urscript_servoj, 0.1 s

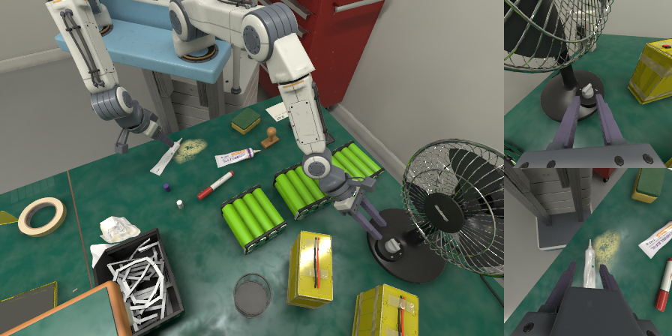R joints -43 50 95 23 52 -141, 533 153 825, -38 7 -92, 23 97 -2, 45. L joints 54 67 76 41 -25 152, 645 804 841, 24 81 -53, 96 -28 0, 30. Torso joints 684. Camera 971 535 1456, -55 -12 -83, -27 96 4
servoj([-0.7499, 0.8771, 1.6502, 0.4033, 0.9048, -2.4551]) # right
rq_move(112) # right
servoj([0.9441, 1.1660, 1.3248, 0.7228, -0.4349, 2.6546]) # left
rq_move(159) # left
set_torso([0.684])

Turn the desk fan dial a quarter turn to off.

servoj([-0.7742, 0.8908, 1.6596, 0.3965, 0.8578, -2.5046]) # right
servoj([0.9447, 1.1655, 1.3255, 0.7215, -0.4345, 2.6553]) # left
